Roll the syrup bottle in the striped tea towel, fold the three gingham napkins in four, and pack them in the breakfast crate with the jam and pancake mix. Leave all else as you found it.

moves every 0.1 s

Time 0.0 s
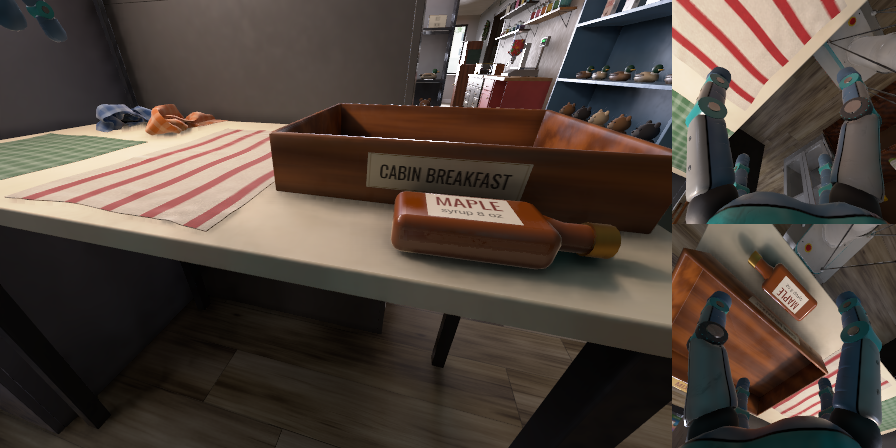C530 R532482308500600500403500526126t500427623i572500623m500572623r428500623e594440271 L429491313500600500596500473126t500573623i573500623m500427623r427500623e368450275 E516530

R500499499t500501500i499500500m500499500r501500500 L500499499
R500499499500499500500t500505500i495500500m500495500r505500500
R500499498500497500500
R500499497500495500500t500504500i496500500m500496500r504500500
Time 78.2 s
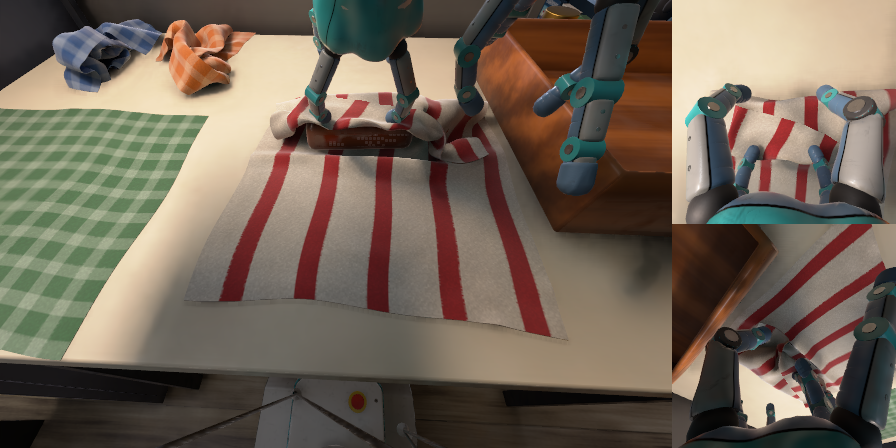C555 R538528301501600505400500505041t500473623i596500608m500527623r408500612e609485286 L511536323502589546574468560089t500551624i551500623m500449623r449500623e440468305 E503554

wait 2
Lm500489500r493500500
Lr492500500
hold
Lm500488500
Lr491500500
Lr491500500
Lr491500499
Lr490500499
Lm500487499
hold
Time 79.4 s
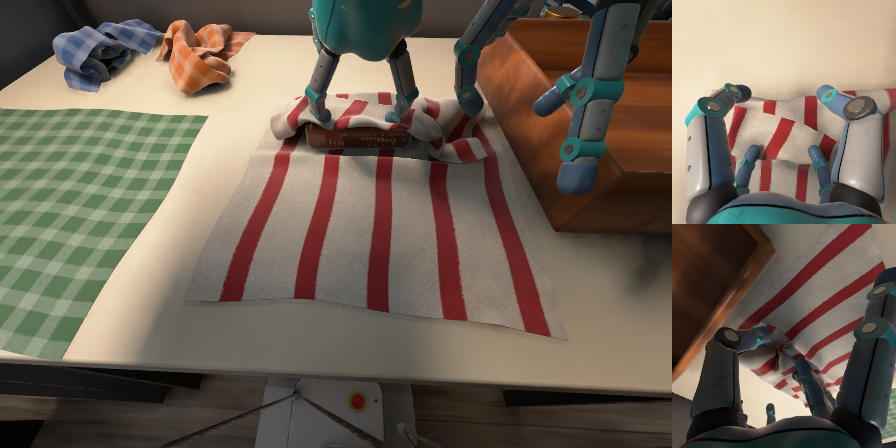C555 R538528301501600505400500505041t500473623i596500608m500527623r408500612e609485286 L511536323502589546574468559089t500551624i551500623m500449623r449500623e440468305 E503554

Lm500486499
Lr491500499
hold
Lr491500499
Lm500485499
L499508497t500494500i495500500m500499500r503500501
L499504497500500500500t500488500i489500500m500510500r512500501
L498498496499500500500i489500500m500511500r513500501
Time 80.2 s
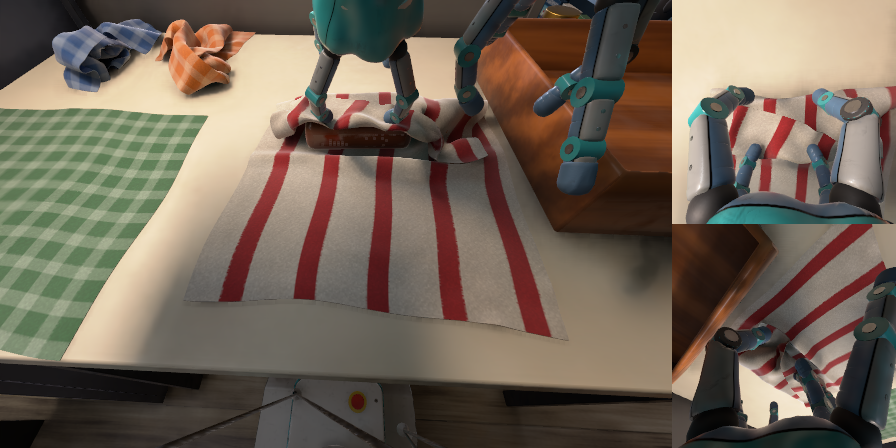C555 R538528301501600505400500505041t500473623i596500608m500527623r408500612e609484286 L511537322502590545574469560076t500544624i545500623m500454623r454500623e440468305 E503554

L497489497497500500500i488500500m500512500r512500500
L496482496496500499500t500490500i488500500m500512500r512500500
L492482492494500500500t500495499i494500499m500506499r506500499
L487485489492500500500t500498500i499500500m500501500r501500500
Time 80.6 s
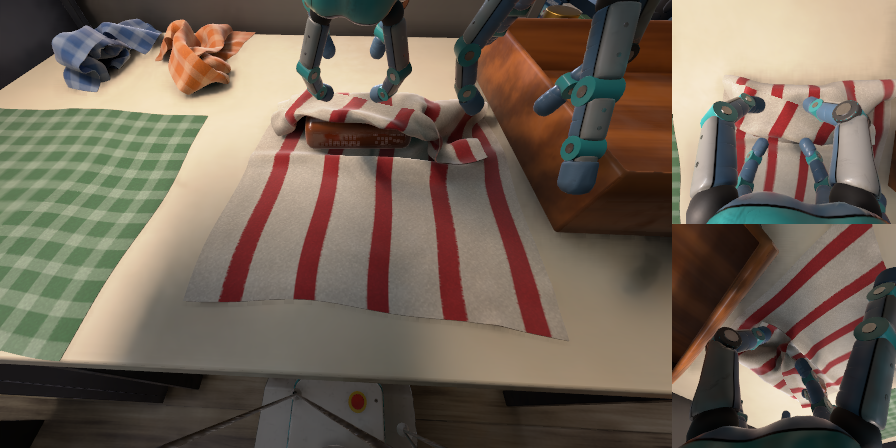C555 R538527301501600505400500505041t500473623i596500608m500527623r408500612e609484286 L508531319502593538574474562056t500535623i534500623m500465623r465500623e437465305 E503554

L482487486491500500500t500496499i496500499m500504499r504500499
L478490483491500500500t500487496i483500495m500517495r517500495
L476492481491500501500t500497500i497500500m500503500r503500500
L477495481491500501500t500492498i489500497m500511497r511500497
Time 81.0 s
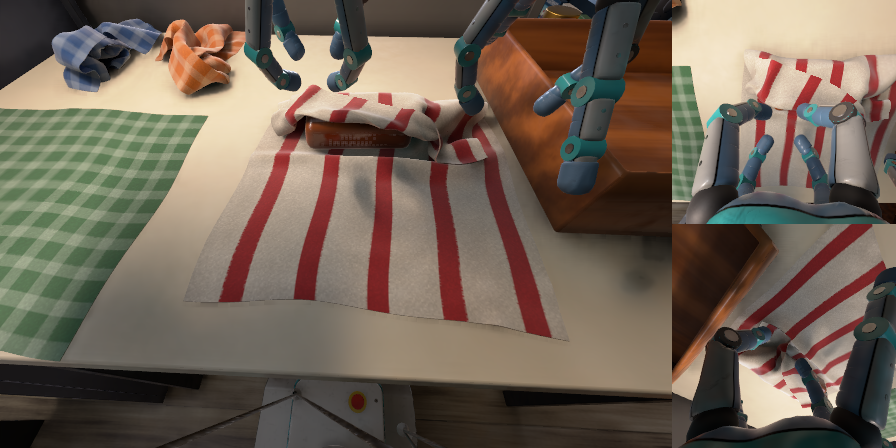C555 R538528301501600505400500505041t500473623i596500608m500527623r408500612e609484286 L499527312501597525574482565041t500528622i526500621m500473621r473500621e427462305 E503554

L480498481490500500500t500505502i506500502m500494502r494500502
L482500481490500500500
L483502481491500501500i507500502
L484505480491500501500
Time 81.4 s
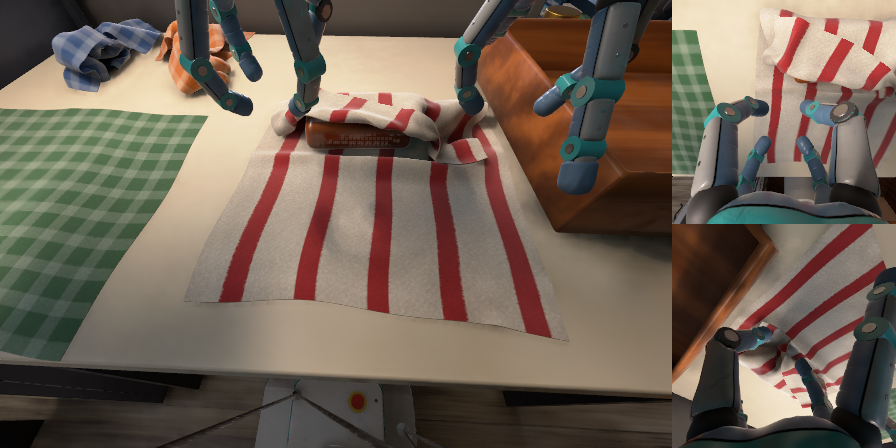C555 R538528301501600505400500505041t500473623i596500608m500527623r408500612e609484286 L491528304501599511574492567048t500531623i531500623m500469623r469500623e419463304 E503554

L485506481491500501500
L488506483493500500500
L492505488495500500500
L495504491496500500500
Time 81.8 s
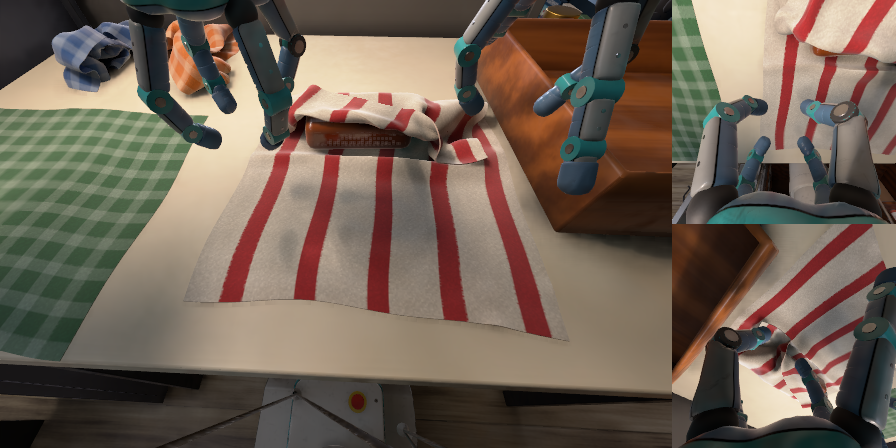C555 R538528301501600505400500505041t500473623i596500608m500527623r408500612e609484286 L486531297500600501574499567049t500532623i531500623m500469623r469500623e414466303 E503554

hold
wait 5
L500499500
hold
hold
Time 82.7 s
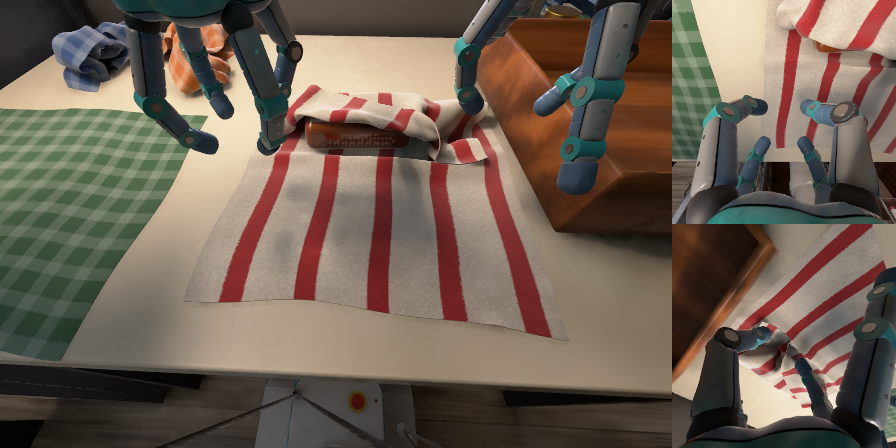C555 R538528301501600505400500505041t500473623i596500608m500527623r408500612e609484286 L486531297500600500574499567049t500532623i531500623m500469623r469500623e413466303 E503554

hold
Rt500497502i498500502m500503502r498500498
Rt500484504i492500506m500516503r504500502
Rt500468503i484500511m500532503r512500507
Rt500461499i479500512m500540499r516500509
Rt500471497i483500510m500533497r513500507
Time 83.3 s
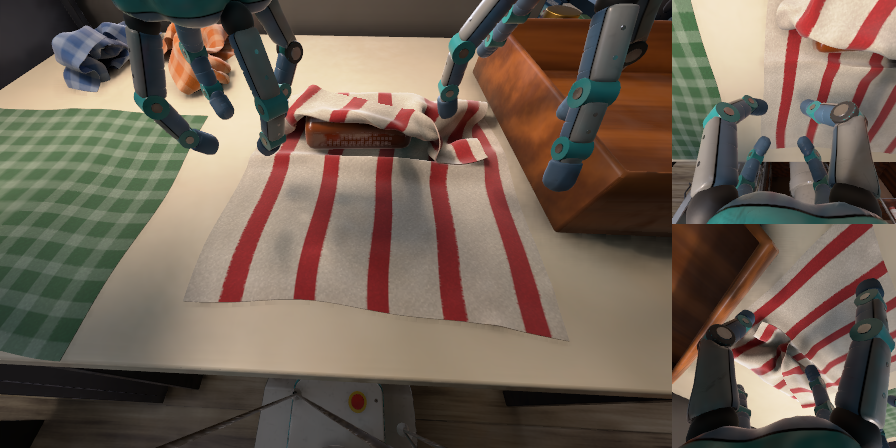C555 R538528301501600505400500505095t500445627i583500618m500553627r420500621e609484286 L486531297500600500574499567049t500532623i531500623m500469623r469500623e413467303 E503554

Rt500482496i490500505r507500502
hold
Rt500497499i498500501
Rt500501499i497500500m500499499r500500498
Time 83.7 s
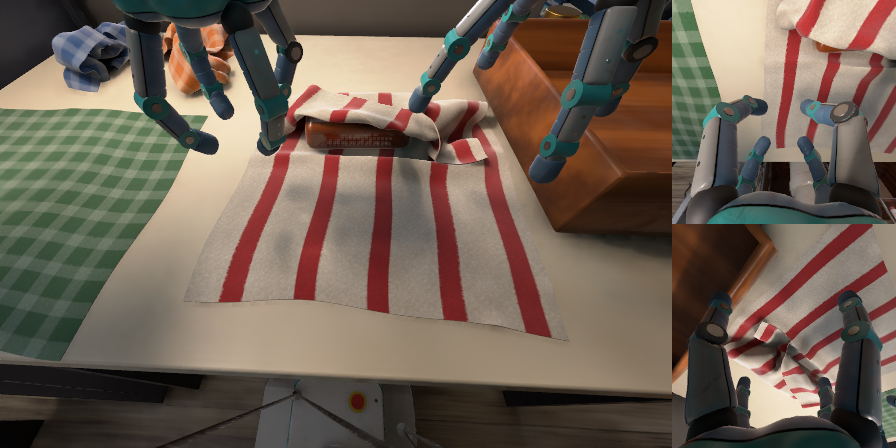C555 R538528301501600505400500505126t500427623i573500623m500572624r429500624e609484286 L486531297500600500574499567049t500532623i531500623m500469623r469500623e413467303 E503554

R500498498500499500500t500511499i489500500m500490499r509500499 L500499498
R500498497500498500500t500512500i488500500m500489499r512500500 L499499496
R499499496500497500500t500512500i489500500m500490499r512500500 L499499493
R499499495500495500500t500508500i489500500m500489500r512500500 L499499492
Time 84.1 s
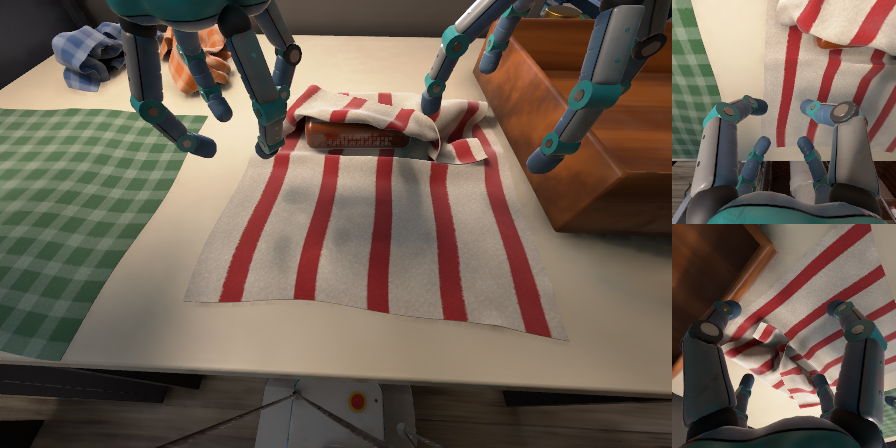C555 R538528300501600505400500502109t500439623i561500623m500561623r439500623e609484286 L486531296500600500574499567049t500532623i531500623m500469623r469500623e413467302 E503554

R498499493499493500500t500506500i489500500m500488500r512500500 L499499490
R498499491499492500500t500505500i489500500m500488500r512500500 L498499487499500501500
R498500489499491500500t500505500i489500500m500488500r512500500 L498500485
R498500488498491500500t500506500i489500500m500488500r512500500 L498500485499501500500
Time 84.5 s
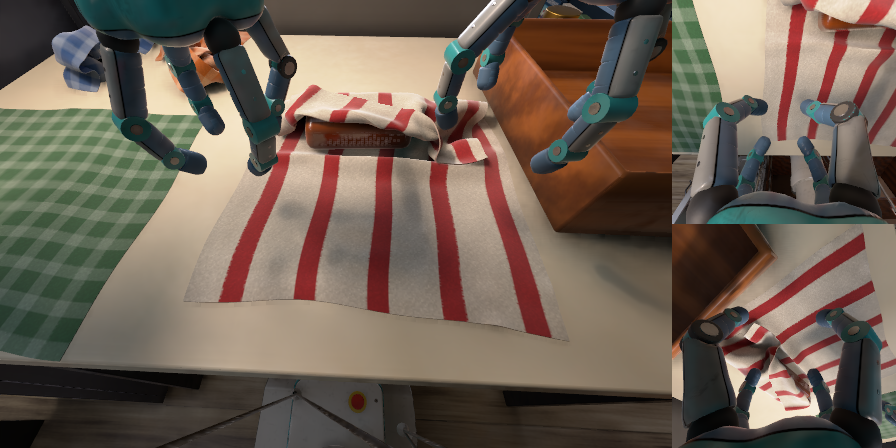C555 R537528297500600504400500491089t500446623i549500623m500548623r453500623e609485286 L485531291500600500574500567049t500532623i531500623m500469623r469500623e414467303 E503554

R498500487498490500500t500507500i488500500m500488500r512500500 L499500485e502500500
R497500486499489500500t500508500i488500500m500488500r511500500 L498500485499500500500e502500500
R498501485499489500500t500509500i493500500m500495500r505500500 L499501485e502500501
R498501485498490500500t500509500i495500500m500495500r505500500 L499501486499500500500e501502501
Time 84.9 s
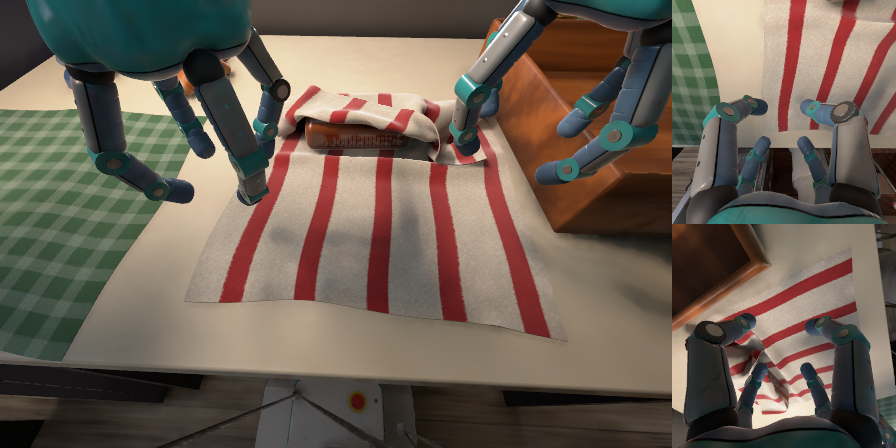C555 R536529291500600502403500475067t500455623i537500624m500536623r465500623e608485286 L484532285500600498574501567049t500532623i532500623m500469623r469500623e414467303 E503554

R498501485498490500500t500512500i496500500m500497500 L499501486e503505500
R497501485498490500500t500503499i492500498m500492498r508500498 L499501487499500500500e502504500
R497502483499490500500t500501500i498500500m500499500r501500500 L499501487e503503500
R498503483499490500500t500503499i496500499m500497499r503500499 L499502487499500501500e503504501
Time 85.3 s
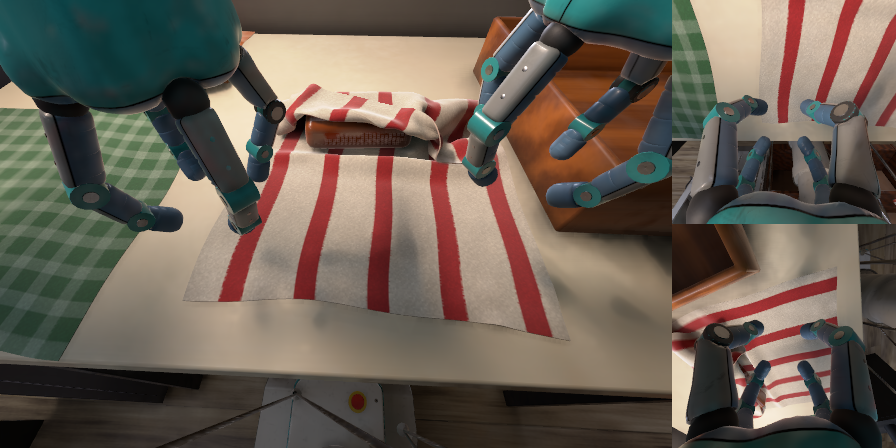C555 R535529285500600499408499461055t500463623i531500623m500531622r470500622e607486286 L484533279500600497574502567049t500532623i532500623m500469623r469500623e415468303 E503554

R498502483498489500500t500512497i487500496m500487496r513500496 L499503487
R498503483498489500500t500504500i501500500m500501500r498500500 L499504488
R498504482499491500500i504500501r496500501 L499505488
R498505481499492500500 L500507488499500500500
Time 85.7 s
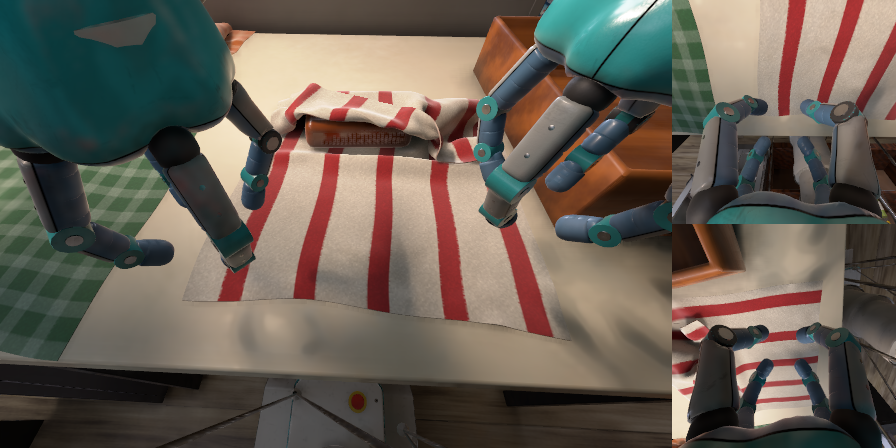C555 R535531278500600497415499448046t500469622i528500622m500528622r472500622e606488286 L483535274499600497574503567049t500532623i532500623m500469623r469500623e417471303 E503554

R498508480499492501500 L500508489
R498512480499493501500 L499509490
R498514480499494500500 L499510490
R498514480499494500500 L500510491
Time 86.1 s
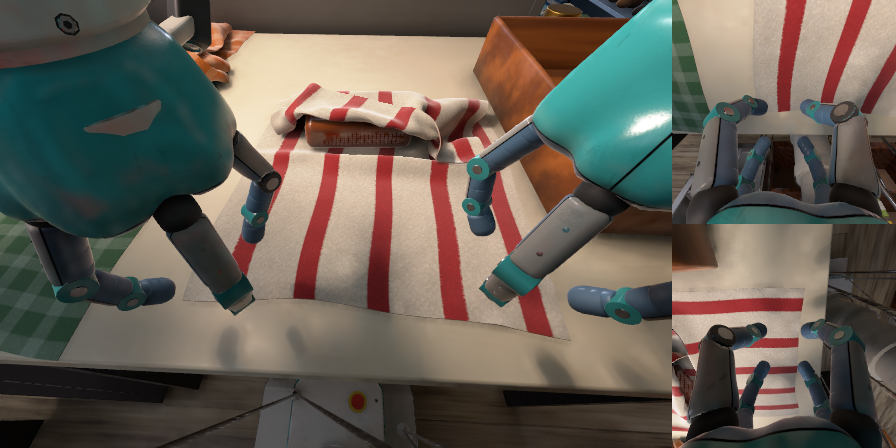C555 R534536269500600496421497439051t500467623i532500623m500532623r468500623e605492285 L483539270499600496574504567049t500532623i532500623m500469623r469500623e418475303 E503554

R498513482500495500500 L500509492
R499512485500496500500 L499507494
R499509488500497500500 L499505495499500500500
R499505491500498500500 L500503496
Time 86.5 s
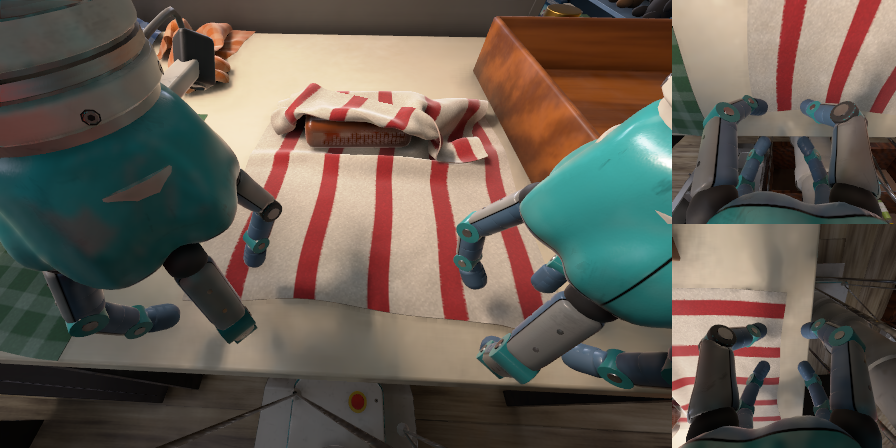C555 R533542263500600495425497434051t500467623i532500623m500532623r468500623e603497284 L483543267499600495574504567049t500532623i532500623m500469623r469500623e419478302 E503554

R500502495 L500502498
R500500498500499500500 L500500499
hold
hold
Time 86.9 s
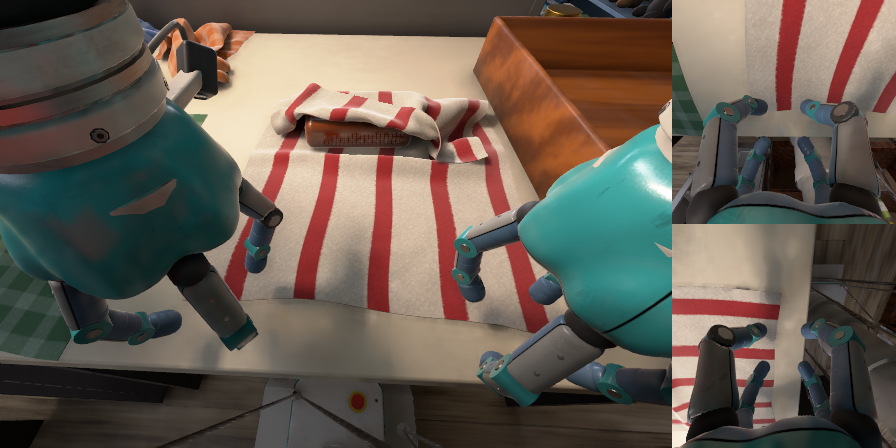C555 R533542262500600495426497433051t500467623i532500623m500532623r468500623e602497283 L483543267499600495574504567049t500532623i532500623m500469623r469500623e419479302 E503554

R500501500 L500500499
R501503500 L500502499
R501505499 L499505499
R501505499 L499506499
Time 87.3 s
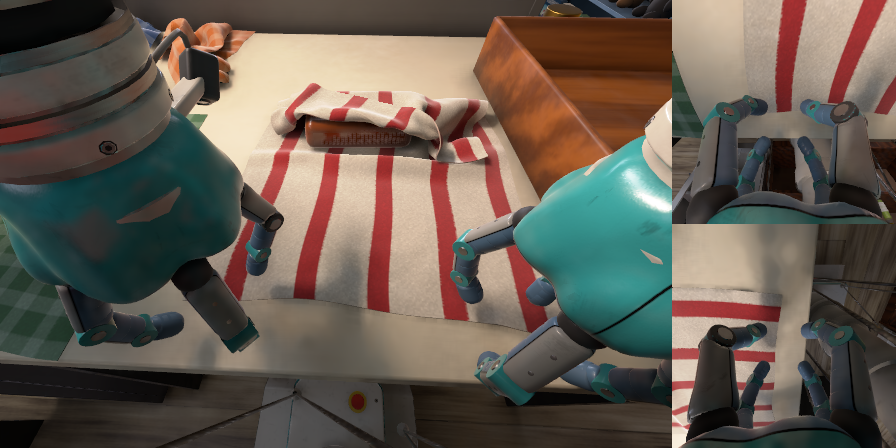C555 R533544262500600495426497433051t500467623i532500623m500532623r468500623e603498283 L483545267499600495574504567049t500532623i532500623m500469623r469500623e419480302 E503554

R501505499 L499506499
R501505499 L499505500
R501505499 L499504499
R501503499 L500503499
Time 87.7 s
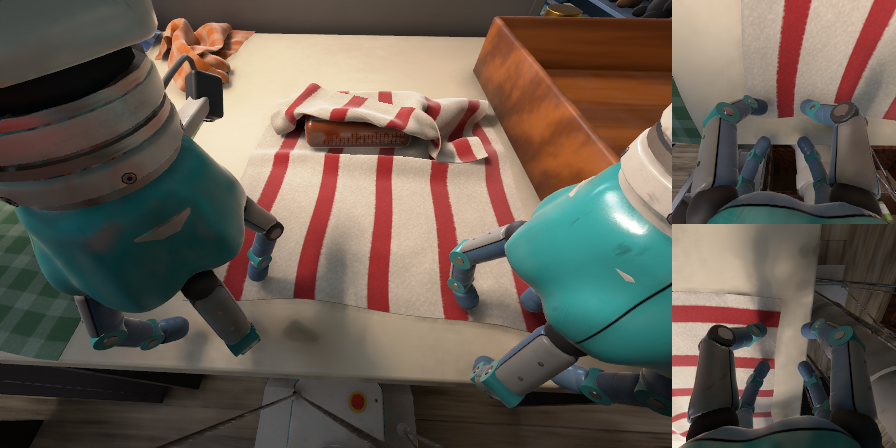C555 R534547262500600495426497433051t500467623i532500623m500532623r468500623e604499282 L482547267499600495574504567049t500532623i532500623m500469623r469500623e418481301 E503554

R500501499
R500500500 L500500499
hold
hold
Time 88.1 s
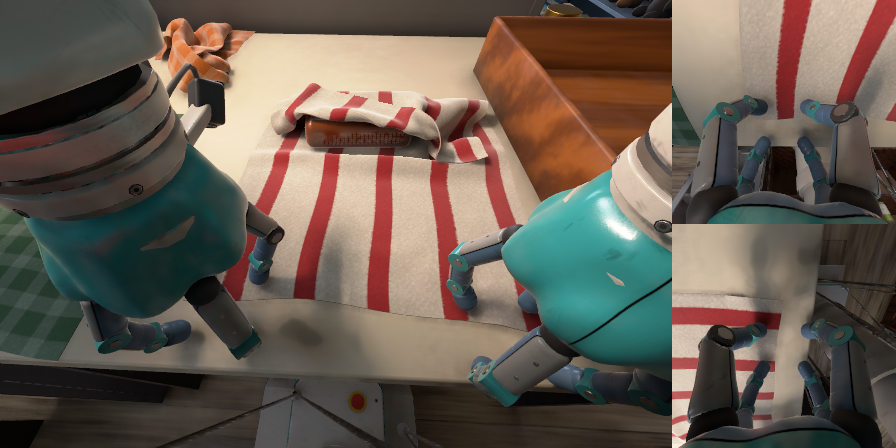C555 R534547262500600495426497433051t500467623i532500623m500532623r468500623e604499282 L483548267499600495574504567049t500532623i532500623m500469623r469500623e418482301 E503554

hold
R500500499 L500500500
R500501499 L500501500
R500502499 L500502499
R500502499 L500502499
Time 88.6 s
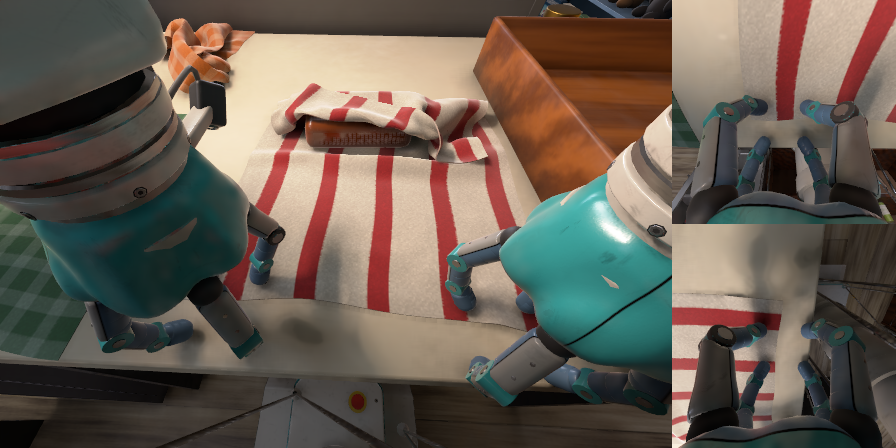C555 R534548262500600496426497433051t500467623i532500623m500532623r468500622e604500281 L483549267500600495574504567049t500531623i531500623m500469623r469500623e418482301 E503554

R500502499 L499502499
R500502499499500500500r499500501
hold
hold
Rr498500502 Li501500501
Rt500500501 Lt500501501
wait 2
Rt500504500i496500500m500497500r503500501 Lt500497500i497500500m500503500r503500500
R500502498t500506500i495500500m500496501r504500501 L500502499t500495500i495500500m500504500r504500500
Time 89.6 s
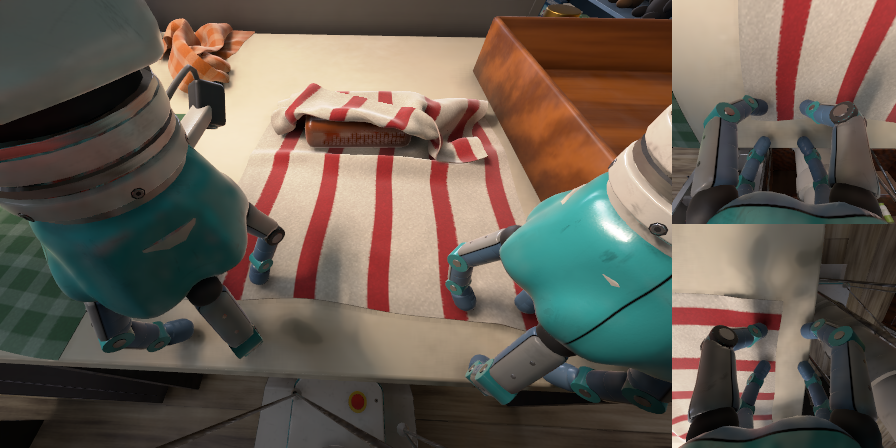C555 R534548262500600496426497433049t500469623i531500623m500531623r469500623e604500281 L483549267500600496574503567047t500530623i531500623m500470623r470500623e418482301 E503554

R499502498r505500500 L501502499
R499501498t500505500i495500500m500496500r505500500 Lt500495500i495500500m500504500r504500500
Rt500505500i495500500m500495500r505500500 L500501498t500495500i496500500m500504500r504500500
R499502499t500505500i495500500m500494500r505500500 L501501498i496500500m500504500r504500500
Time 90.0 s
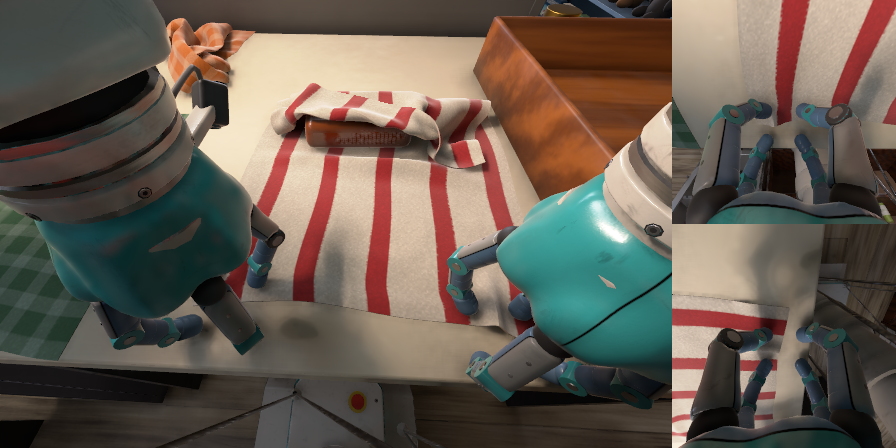C555 R533548262500600496426497433038t500476623i525500623m500526623r472500623e604500282 L483549267500600495574503567038t500525623i525500623m500474623r474500623e419482301 E503554

R499502499t500505500i495500500 Lt500495500i496500500m500504500r504500500
R499501499t500505500i495500500m500495500r505500500 L501502499t500495500i496500500m500504500r504500500
R499501498t500505500i495500500m500494500 Li496500500m500504500r504500500
R499502498t500505500i495500500m500494500r504500500 L500502498t500496500i496500500m500504500r504500500
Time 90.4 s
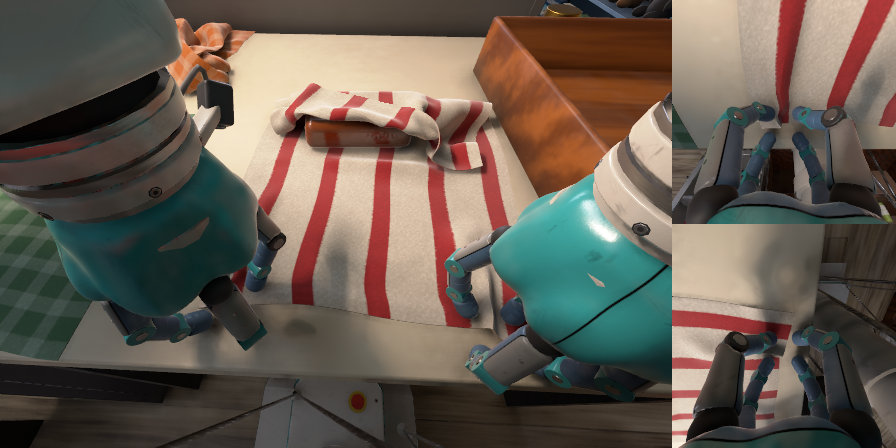C555 R532548262500600495426497433026t500482623i520500623m500521623r476500623e603500282 L484549267500600495574503567029t500521623i521500623m500479623r478500623e419483301 E503554

R499502499t500505500i495500500m500494500r504500500 L500502498t500496500i496500500m500504500r504500500
Rt500505500i495500500m500494500r504500501 L500502498t500496500i496500500m500504500r504500500
R499501498t500505500i495500500m500494500r504500501 L501502498t500501500i496500500m500504500r504500500
R499502498t500505500i495500499m500494499r504500500 Li496500500m500504500r504500500
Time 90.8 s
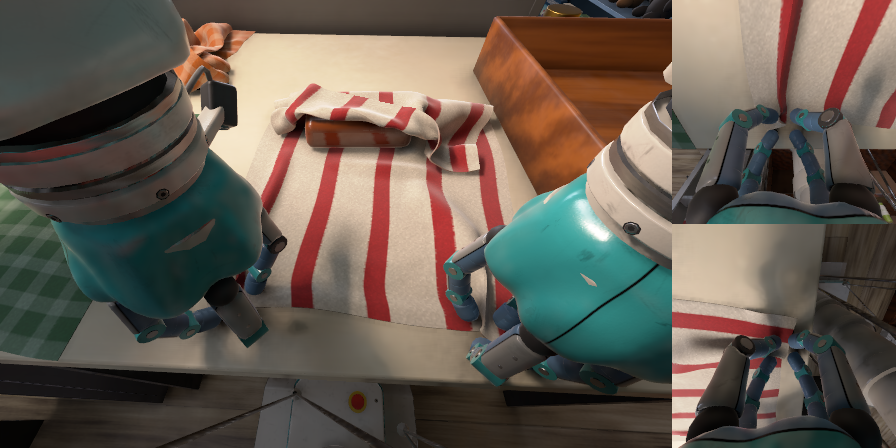C555 R532548262500600495426497433013t500488623i515500623m500514624r480500623e602500282 L485549267500600495574503567022t500518622i517500623m500483623r483500623e420483301 E503554

R499502498t500505500i494500500m500494500r499500500 L501501498i496500500m500504500r505500500
Rt500505500i495500500m500494500 Li497500501m500504500r505500500
R500501498t500505500i495500500m500495500 L501502499i497500501m500505500r505500500
R499501499t500505500i494500500m500493499 Li496500500m500505500r505500500
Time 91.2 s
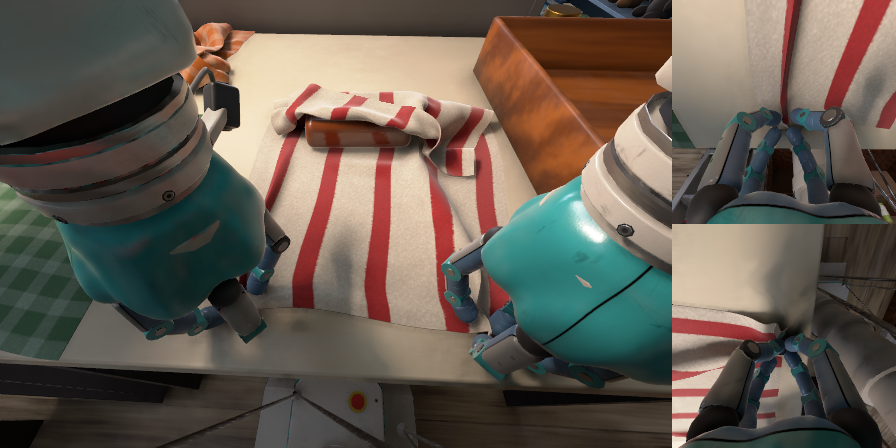C555 R532548262500600495426497433003t500493623i510500623m500510624r480500622e602500282 L485549267499600495574504567018t500519622i513500623m500487623r488500623e421483301 E503554

R499502499t500505500i494500500m500492500 Li496500500m500505500r505500500
Rt500500499i494500500m500491501 Li496500500m500505500r505500500
Rt500499499i492500501 Li496500501m500505500r505500500
Ri491500500m500498497 Li501500501m500505500r506500500
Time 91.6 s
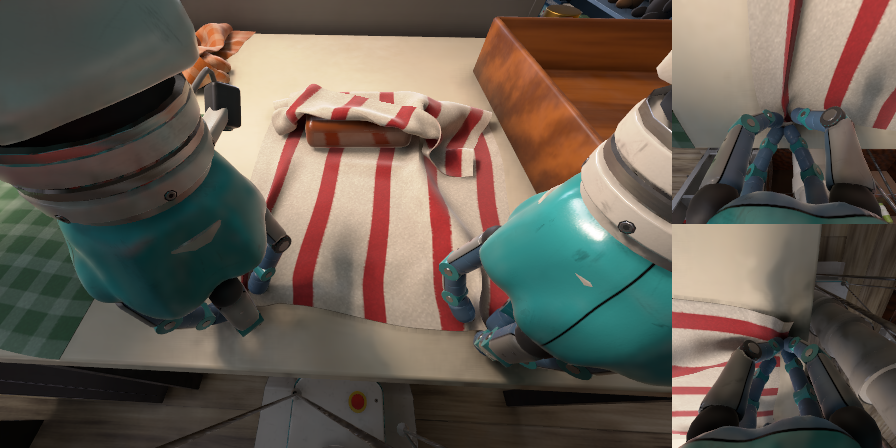C555 R531548262499600495426496433000t500491624i508500627m500505627r478500623e602500283 L485549267499600495574504567015t500520622i510500623m500491624r492500624e421483302 E503554

Rt500507497i487500496m500490494r505500498 Lm500506499r507500501
Rt500516492i478500483m500477485r517500492 Li502500500m500508501r508500501
R501504501t500522486i469500471m500466474r527500484 L500502500m500509501r508500500
R500503502t500522484i467500467m500463470r526500484 Li498500499m500510499
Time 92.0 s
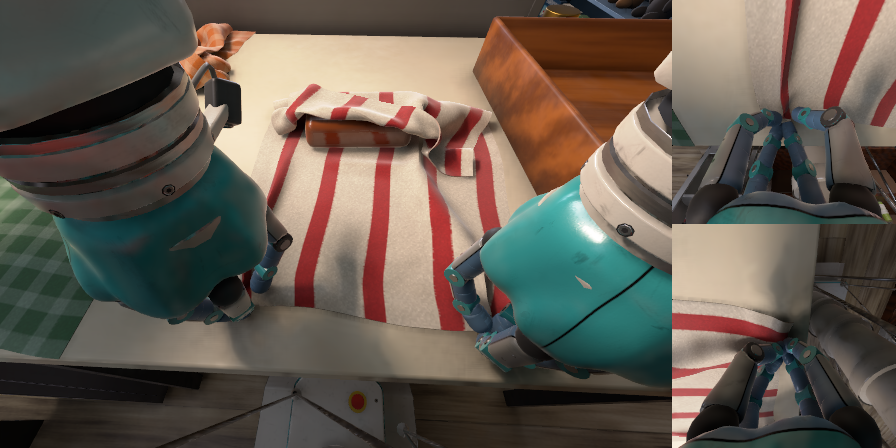C555 R531548262500600494426496433000t500496622i506500625m500504625r490500618e601500283 L485548267500600495575504567014t500520623i512500623m500493627r495500627e421483302 E503554

R499501502i466500469m500464471r519500488 L500504500t500491496i485500492m500518487r518500489
Ri466500470 L500504500t500483492i475500484m500529475r531500477
R499500501 L501503500t500479488i470500477m500535465r538500467
R499500501 Lt500485492m500537469r538500470
